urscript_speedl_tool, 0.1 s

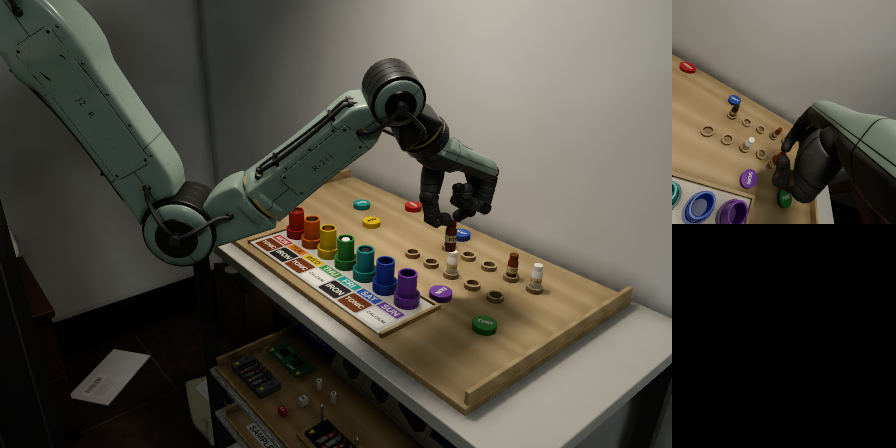R 186 380 808, 6 100 2, 88 -6 46, 1, tips 22 40 129, 24 67 131, 8 54 77, -13 50 69. Base. Camera 528, 0 43 91, 100 0 0

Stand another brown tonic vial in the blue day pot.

speedl(in_tool([0.114, -0.172, 0.002, 0.00, 0.00, 0.00]), a=5)
rq_move(255)
set_thumb([0.005, 0.000, 0.010])
set_index([0.000, 0.000, 0.000])
set_middle([0.000, 0.000, 0.000])
set_ring([0.000, 0.000, 0.000])
set_base([0.000, 0.000, 0.00])
